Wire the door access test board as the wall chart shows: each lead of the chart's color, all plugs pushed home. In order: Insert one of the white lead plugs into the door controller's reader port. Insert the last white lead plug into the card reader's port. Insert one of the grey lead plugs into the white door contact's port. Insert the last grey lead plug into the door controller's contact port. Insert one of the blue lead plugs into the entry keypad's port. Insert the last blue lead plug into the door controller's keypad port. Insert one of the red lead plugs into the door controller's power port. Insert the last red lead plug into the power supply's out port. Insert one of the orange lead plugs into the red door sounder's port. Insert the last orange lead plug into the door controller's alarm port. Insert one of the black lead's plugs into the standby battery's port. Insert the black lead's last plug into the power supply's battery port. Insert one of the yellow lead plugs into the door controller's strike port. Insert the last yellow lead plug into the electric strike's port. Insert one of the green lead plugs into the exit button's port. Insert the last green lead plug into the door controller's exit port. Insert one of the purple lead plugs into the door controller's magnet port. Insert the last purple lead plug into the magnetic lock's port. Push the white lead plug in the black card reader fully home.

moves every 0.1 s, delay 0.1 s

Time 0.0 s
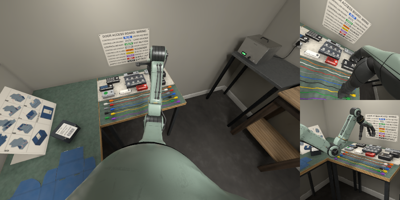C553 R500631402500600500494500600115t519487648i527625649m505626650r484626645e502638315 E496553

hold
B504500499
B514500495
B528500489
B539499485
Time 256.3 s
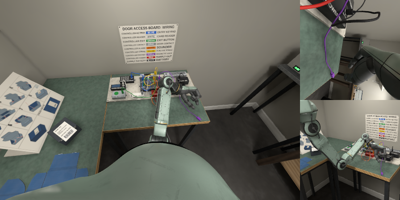C553 R573660353551559438577502564012t520535649i521578650m508553589r487548580e508656289 E514553

R507526491
R503516496
R501507499
hold
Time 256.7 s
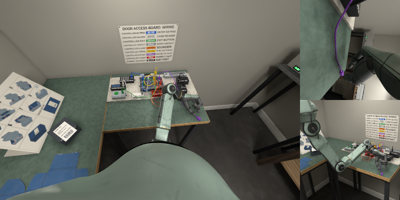C553 R576670349548559435579502561012t520535649i521578650m508553589r487548580e509657286 E514553

R500500500
hold
hold
R504505494499500500500t500503499i500496499
R508510488499501499500t500507498i501493498m500500497r500500497
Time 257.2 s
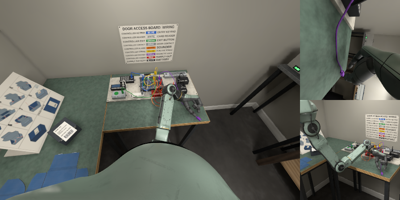C553 R577670349548559435579502561012t520535649i521578650m508553589r487548580e509658285 E514553

R508512488499501499500t500502500i500498500m500500501r499500500
R506511492t500503499i500497499m500500499r500500499
R504510495t500504499i500496499m500500496r500500496
R502509497t500498501i500502501m500500501r500500501
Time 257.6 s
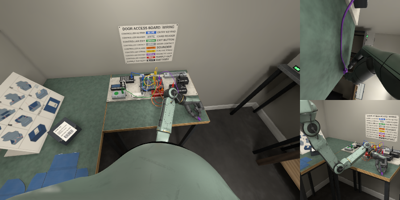C553 R579675345548558434580503560006t520538648i521574650m508552589r486548579e509659282 E514553

Ri499504501
R500502500t500495501i499505501m500500503
Rt500498500i499505501m500500501
Ri499506501
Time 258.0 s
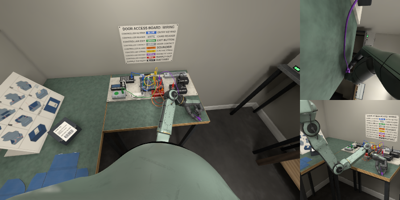C553 R580677344548558434580502560008t519536649i521573649m508552589r486548580e509660281 E514553

Rt500503500i499503501
Rt500505500i500499501
Rt500505500
Rt500505500i500497501
Rt500505500i501496500
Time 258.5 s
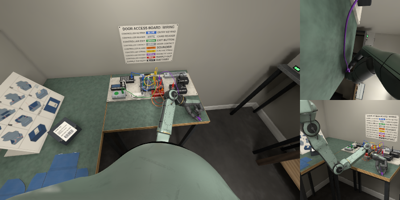C553 R580677344548558434580502560002t519540649i521572650m508552589r486548580e509659281 E514553

Rt500503499i500498499
Rt501509497i502491497m500500498r500500498
Rt502516494i503484494m500500496r500500496
Rt502517494i503481493
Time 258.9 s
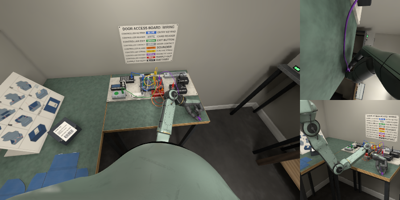C553 R580677344548558434580502560000t519543648i521571650m508552588r486549578e509659281 E514553

Rt502517494m500500496r500500496
Rm500500496r500500497
Rt502516495m500500496r500500497
Rm500500496r500501497
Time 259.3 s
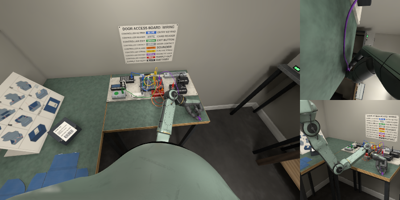C553 R580677344548558434580502560000t519544648i521571650m508553583r486549573e509659281 E514553

hold
R500501499m500500496r500501497
R500496499
R500490499m500500497r500501497
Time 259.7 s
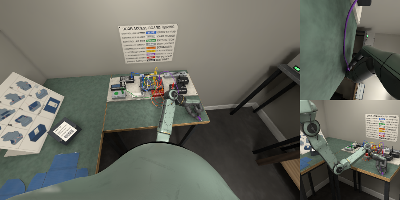C553 R580676344548558434580502560000t519544648i521571650m508553578r486550570e509659281 E514553

R500486500t502510497i502487496m500501497
R500486500t501506498i501491497r500501498
R500491500r500501499
R500496500
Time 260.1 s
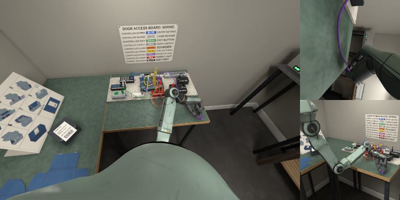C553 R580671344548558434580502560001t519542648i521570650m508554575r486551567e509659282 E514553

Rt502507498i501492498
hold
hold
hold
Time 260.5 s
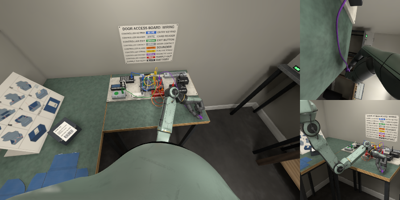C553 R580671344548558434580503560001t520542648i521570650m508554575r486551567e509659282 E514553

R498491511
R497480522502500501500
R496467525506500505500t501509498i501491497
R495458522510500509500t501508498i501492497
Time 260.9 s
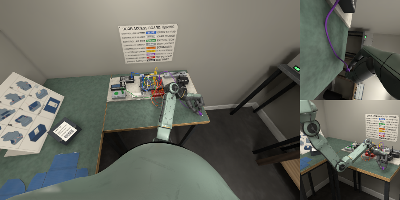C553 R579665350547560435580503560001t520542648i521570650m508554575r486551567e510657287 E514553

R492455523512500510500t501509498i501491497
R488458527513500510500t502511497i502490497
R486462532513500511500t502513496i502488496
R485466534512500511500t501508498i501492498
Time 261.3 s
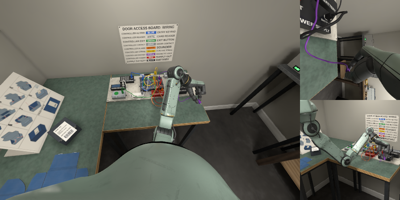C553 R574645364535579450579503561001t520542649i522570650m508554575r486551567e515646304 E514553

R484468535512500510500t501509497i501490497
R484470536513500510500t501507498i501492498
R483474538513499511500t502509497i502490496
R482479539513499511500t502511497i502488496
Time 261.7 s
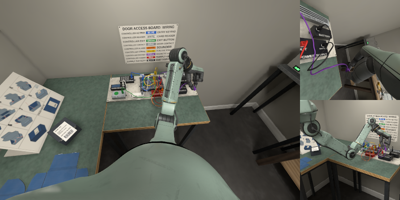C553 R566632381522592466578504562001t519542648i521570650m508554575r486551567e517634316 E514553

R482485541513500510500t502514496i502487495
R482490543513500510500t502516495i502485495
R481494544513500511500t503517494i503484494
R480498544514500511500t503518494i503483494
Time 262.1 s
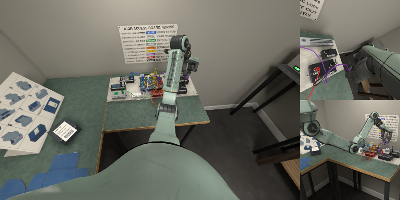C553 R557627401507598484577505563000t519543648i522570650m508554575r486551567e518624324 E514553

R480500543514500510500
R480500544514500510500
R480500544514500511500
R481501544514500511500
